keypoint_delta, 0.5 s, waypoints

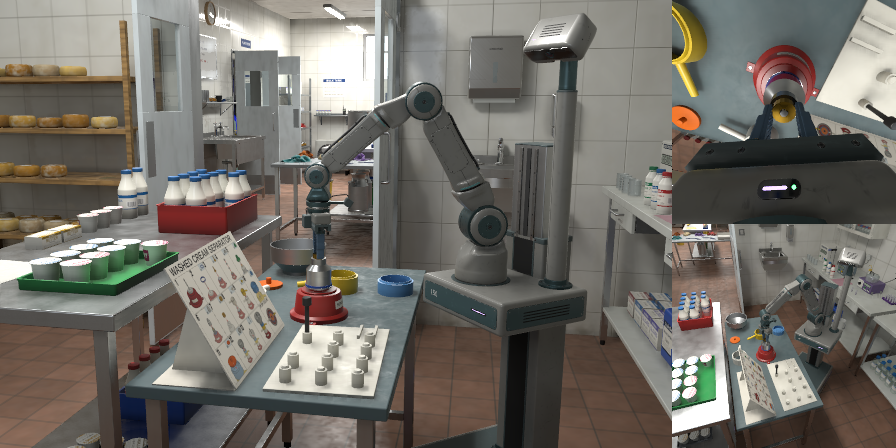R -49 423 1842, 0 100 1, 25 1 -97, 31. Base. Camera 609, 0 18 98, 100 0 0

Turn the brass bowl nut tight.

R500500499498500519504500481 B500500500
